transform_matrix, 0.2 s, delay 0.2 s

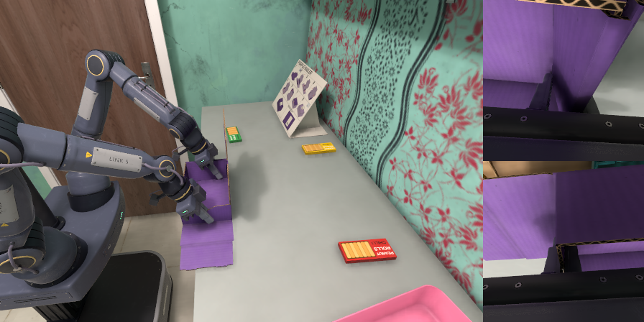R 522 -114 823, 47 0 -88, 1 100 0, 3. L 558 102 824, 44 -1 -90, 1 100 -1, 29. Base. Camera 588 -649 1402, 6 81 -58, 99 -11 -4
right matrix: -0.884 0.007 0.468 0.522 0.005 1.000 -0.004 -0.114 -0.468 -0.001 -0.884 0.823; gripper: 0.003
left matrix: -0.897 0.007 0.442 0.558 0.004 1.000 -0.009 0.102 -0.442 -0.007 -0.897 0.824; gripper: 0.029
base: 0.000 0.000 0.000

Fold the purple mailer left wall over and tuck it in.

right matrix: -0.885 0.005 0.465 0.521 0.003 1.000 -0.003 -0.116 -0.465 -0.001 -0.885 0.822; gripper: 0.000
left matrix: -0.897 0.006 0.442 0.559 0.007 1.000 0.001 0.110 -0.442 0.003 -0.897 0.823; gripper: 0.000
